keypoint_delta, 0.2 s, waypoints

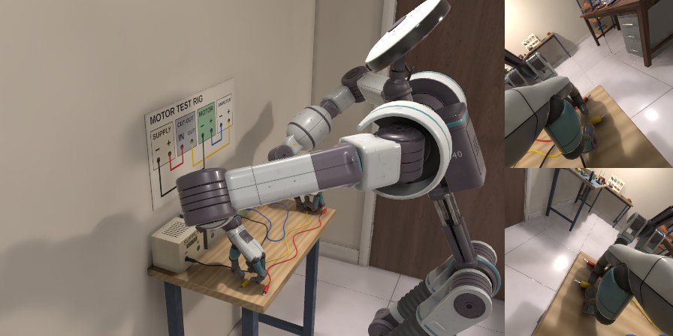R 218 934 1729, 0 100 1, 88 0 -47, 0, tips 24 45 132, 28 71 133, 9 56 80. L -16 917 1260, 0 100 -1, -83 0 55, 10, tips 24 -37 133, 26 -79 135, 9 -55 92. Base. Camera 931, 0 40 92, 100 0 0

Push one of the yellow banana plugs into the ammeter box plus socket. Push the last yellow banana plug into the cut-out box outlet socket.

R500503501499500499499500499t501506497i501494498m500500500 L498516501504499498496499502t500500500i500500500m500501500 B500500500
